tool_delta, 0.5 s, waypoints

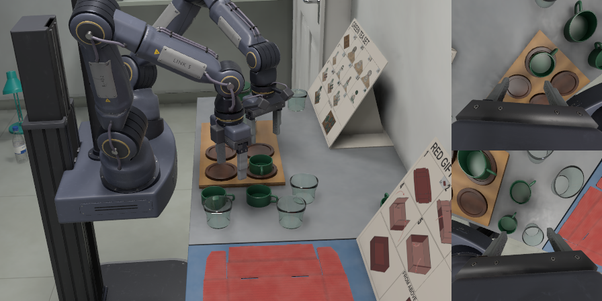R -12 736 1283, 0 100 0, 51 0 -86, 85. L 79 768 1508, 1 100 0, -81 0 -58, 74. Base. Camera 871, -2 48 88, 100 3 0

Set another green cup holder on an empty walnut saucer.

R581490557500500515500 L410394471500499482500 B500500500
